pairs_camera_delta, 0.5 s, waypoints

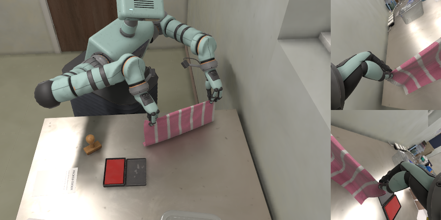R -45 40 1063, 2 72 69, 53 58 -62, 0, tips 12 29 105, 19 39 104, 4 39 106. L 173 -37 1150, -2 78 63, -54 -54 65, 0, tips 13 -32 105, 18 -42 105, 2 -38 105. Camera 1761, 0 -70 -71

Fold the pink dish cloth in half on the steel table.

R: position x=-14 y=-19 z=+13 rotation rx=+0.4 ry=-0.7 rz=-0.1 thumb thumb_x=+2 thumb_y=+20 thumb_z=-8 index index_x=-3 index_y=-11 index_z=-5 middle middle_x=+1 middle_y=-8 middle_z=-4 | L: position x=-10 y=-17 z=+6 rotation rx=+2.4 ry=-1.0 rz=+1.0 thumb thumb_x=+2 thumb_y=-22 thumb_z=-10 index index_x=-2 index_y=+16 index_z=-7 middle middle_x=+1 middle_y=+5 middle_z=-3
